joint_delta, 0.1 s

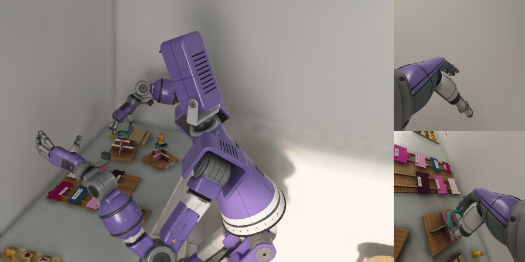R joints -19 73 52 106 96 -65 -32, 402 -458 120, 0 -3 -100, 86 51 -2, 53, tips 15 11 125, 24 78 125, 6 79 125, -10 42 57. L joints 57 27 2 122 63 -42 74, 549 133 412, 28 -95 17, -93 -31 -22, 96, tips 15 12 123, 21 -106 124, 4 -106 125, -13 -107 122. Torso joints 406. Base. Camera 255 1474 1166, -9 -88 -47, -100 5 8

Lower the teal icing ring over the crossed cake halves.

R499499490498499510496485t500508500i500497500m500496499r500499501
